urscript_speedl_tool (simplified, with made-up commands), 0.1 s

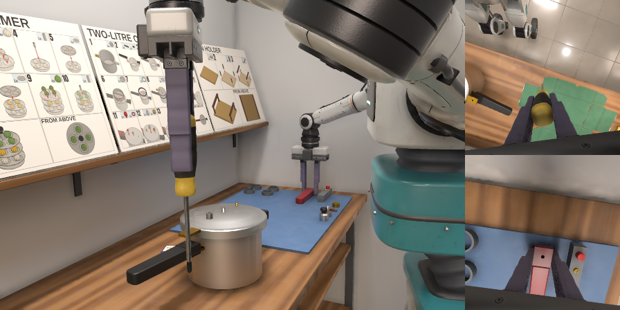R 281 387 1483, 0 100 0, 89 0 -45, 34. L -62 84 491, 0 100 0, 0 0 -100, 29. Base. Camera 412, 0 16 99, 100 3 0

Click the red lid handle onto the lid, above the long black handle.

right: speedl(in_tool([-0.005, 0.002, -0.060, 0.00, 0.00, 0.00]), a=5)
right: rq_move(208)
left: speedl(in_tool([0.000, 0.000, 0.000, 0.00, 0.00, 0.00]), a=5)
left: rq_move(255)
set_base([0.000, 0.000, 0.00])
